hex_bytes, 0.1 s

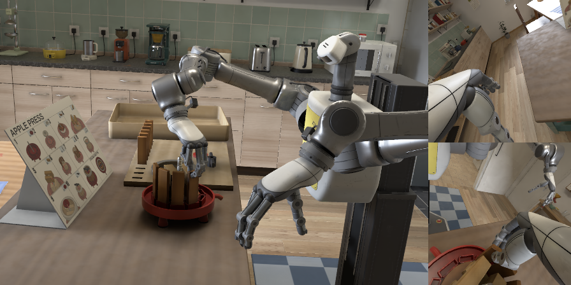R -29 466 1184, 2 100 -1, 61 -2 -80, 10, tips 16 37 134, 26 63 136, 7 63 135, -12 47 60. L 130 414 771, 0 100 0, 92 0 38, 104, tips 9 10 133, 25 -112 135, 6 -113 135, -11 -113 131. Camera 625, 2 31 95, 100 -6 0

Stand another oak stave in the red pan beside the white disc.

800800800800800800DAB8007ED80680080F80080080F800800800800800800800800800800000800800800800800800800800800800800800
